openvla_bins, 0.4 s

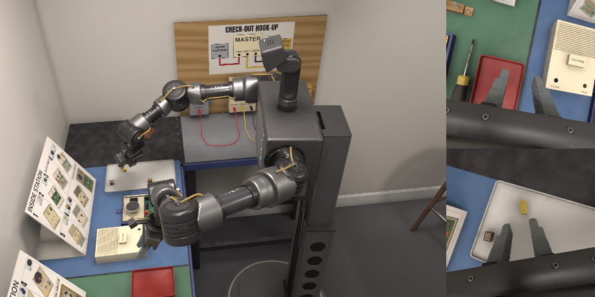R -431 69 1978, -32 40 86, 79 -39 48, 28. L -281 343 1524, -47 72 51, -13 -63 77, 36. Base. Camera 1382, 0 -78 -63

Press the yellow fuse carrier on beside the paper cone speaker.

123 127 143 128 135 134 65 128 128 128 128 128 128 83 128 128 128
